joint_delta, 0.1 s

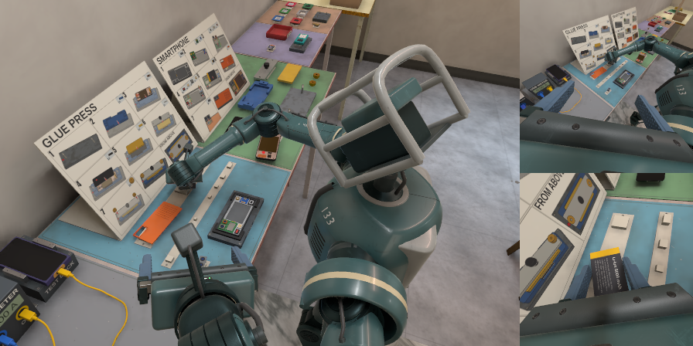R joints 87 22 -109 71 -125 93 122, 601 -262 51, 27 -64 -72, -92 -39 0, 57. L joints 59 96 -1 108 -36 86 -24, 293 314 492, 47 -72 -50, -87 -48 -12, 110. Torso joints 488. Base. Camera 138 585 932, 18 -72 -67, -96 -27 4

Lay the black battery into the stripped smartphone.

R519551487614469476485498 B500500500
